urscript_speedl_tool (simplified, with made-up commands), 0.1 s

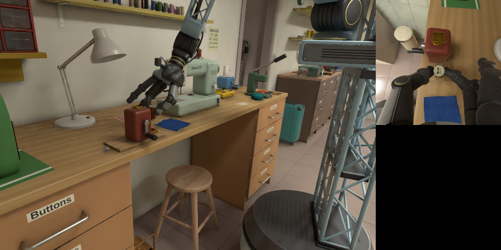R -115 223 844, -40 80 -45, -79 -4 62, 17, tips 0 -21 176, 30 100 175, 0 20 178, -30 100 175. Camera 327, 1 32 95, 100 -3 0

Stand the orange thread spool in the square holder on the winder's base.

speedl(in_tool([-0.025, 0.006, 0.050, 0.05, -0.01, -0.05]), a=5)
rq_move(252)
set_thumb([0.000, 0.000, 0.000])
set_index([0.000, 0.000, 0.000])
set_middle([0.000, 0.000, 0.000])
set_ring([0.000, 0.000, 0.000])
